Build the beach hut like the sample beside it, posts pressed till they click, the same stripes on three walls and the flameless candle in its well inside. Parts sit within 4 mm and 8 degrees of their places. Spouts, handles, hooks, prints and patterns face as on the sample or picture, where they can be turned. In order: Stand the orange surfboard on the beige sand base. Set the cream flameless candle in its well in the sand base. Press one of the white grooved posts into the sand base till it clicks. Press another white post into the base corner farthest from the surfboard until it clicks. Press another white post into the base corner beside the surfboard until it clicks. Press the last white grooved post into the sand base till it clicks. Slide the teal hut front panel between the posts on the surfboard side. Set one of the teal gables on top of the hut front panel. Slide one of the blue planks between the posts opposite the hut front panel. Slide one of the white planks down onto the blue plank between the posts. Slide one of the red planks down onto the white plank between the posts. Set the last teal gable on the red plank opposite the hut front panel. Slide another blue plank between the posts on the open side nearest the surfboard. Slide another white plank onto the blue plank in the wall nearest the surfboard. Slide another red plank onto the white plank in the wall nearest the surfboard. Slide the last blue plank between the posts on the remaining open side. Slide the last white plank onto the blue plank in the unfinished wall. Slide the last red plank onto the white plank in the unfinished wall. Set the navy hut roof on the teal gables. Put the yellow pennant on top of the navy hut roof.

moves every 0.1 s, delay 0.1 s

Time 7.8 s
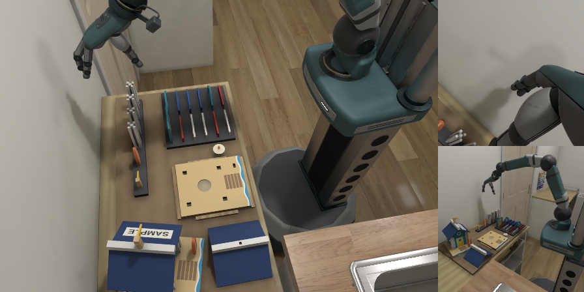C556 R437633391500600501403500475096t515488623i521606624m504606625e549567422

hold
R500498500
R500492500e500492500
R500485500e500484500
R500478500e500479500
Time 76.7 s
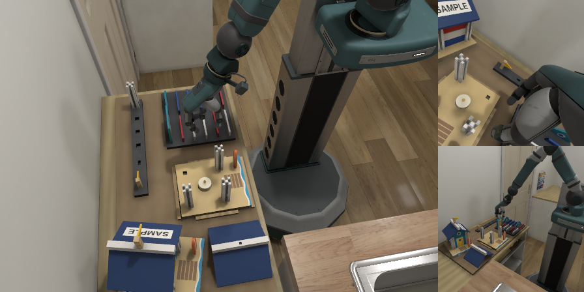C556 R485670381522597487403520487025t515519625i515574626m507543574e551544417

R458504538503504501500
R458505538503504501500
R458505539503503502500
R458505539503502502500
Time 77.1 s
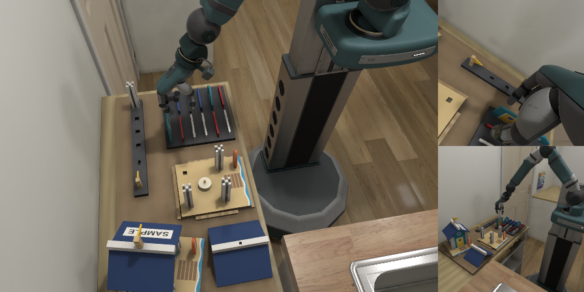C556 R467672397520598490402519494025t515519625i515574626m507543574e542549423

R458504539504502501500
R458504538503502501500
R459505538503501501500
R459505538503501501500
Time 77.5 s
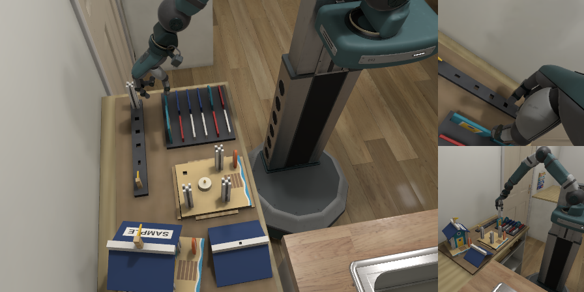C556 R450674413519598495402519497025t515519625i515574626m507543574e533558429

R460505537503500501500
R462507535503500501500
R468511529503500501500
R476514523
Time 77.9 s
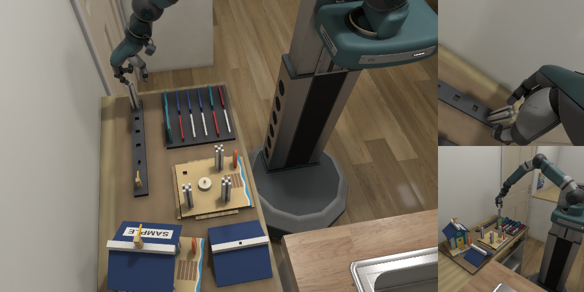C556 R434677427519598499402519498025t515519625i515574626m507543574e525569435

R486515513
R494513506
R499507502500500501500
hold
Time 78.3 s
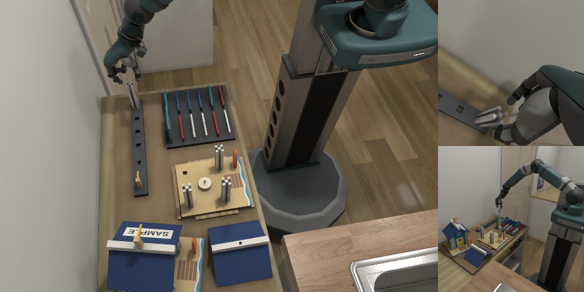C556 R430682430518598500402518499025t515519625i515574626m507543574e521574436

hold
hold
R500504500
R500509500
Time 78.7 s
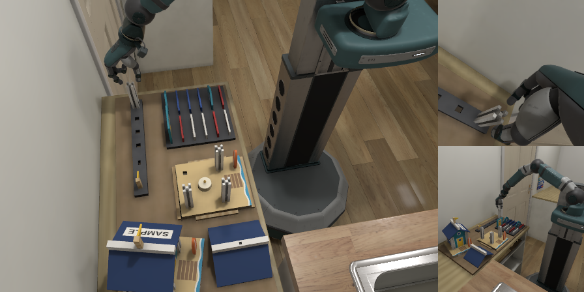C556 R430683431518598500402518499025t515519625i515574626m507543574e521575436

R500512500500499500500
R500512499
R500511499
R500508500
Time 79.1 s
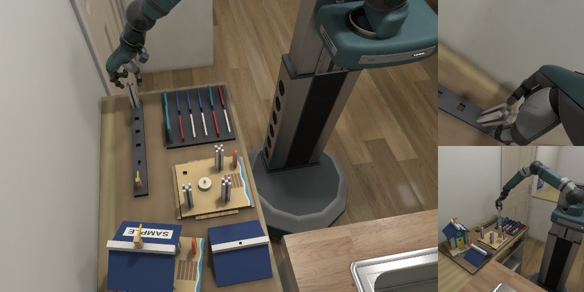C556 R430687430518598500402518498025t515519625i515574626m507543574e520578436

R500505500
hold
R500500500
Rt500506500i500494500
hold
